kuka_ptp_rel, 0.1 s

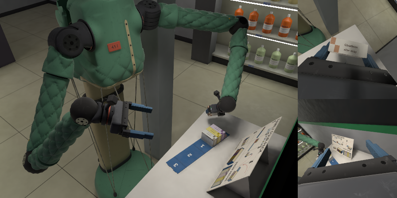R joints 16 36 6 135 -105 69 -9, 649 -250 1380, 61 74 -29, 77 -64 -2, 110. L joints 73 58 -113 112 82 -97 24, 492 401 945, -53 37 -77, 57 82 1, 88. Torso joints 923. Base. Camera 1106 -621 1937, -61 50 -62, 66 75 -4

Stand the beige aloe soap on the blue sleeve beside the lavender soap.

L: PTP_REL {A1 -0.41, A2 0.33, A3 0.91, A4 -0.83, A5 2.03, A6 0.60, A7 2.08}
L: GRIP(75.6)
